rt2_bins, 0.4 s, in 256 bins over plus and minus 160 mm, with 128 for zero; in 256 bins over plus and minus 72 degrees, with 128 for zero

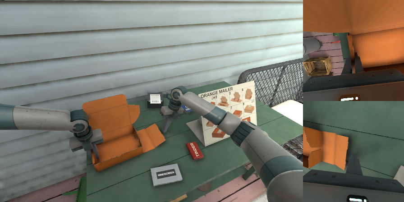R 640 -217 27, -6 27 -96, 20 -94 -27, 0. L 554 180 22, 0 0 -100, 20 -98 0, 9. Base. Camera 141 -20 651, 78 -18 -60, -22 -97 0

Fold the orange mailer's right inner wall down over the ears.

0 122 154 131 147 132 128 255 128 128 128 128 128 128 255 128 128 128
